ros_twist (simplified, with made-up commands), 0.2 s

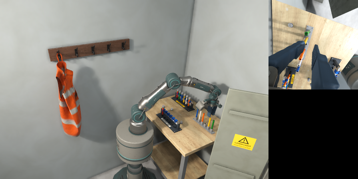R 653 -146 186, -1 0 -100, -98 -17 0, 27. Base. Camera -385 -1270 1218, 25 84 -49, 96 -29 0

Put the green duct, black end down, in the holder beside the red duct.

twist: {linear: {x: 0.098, y: -0.102, z: -0.076}, angular: {x: 0.00, y: 0.00, z: 0.00}}
gripper: {position: 0.027}
cmd_vel: {linear: {x: 0.000, y: 0.000}, angular: {z: 0.00}}
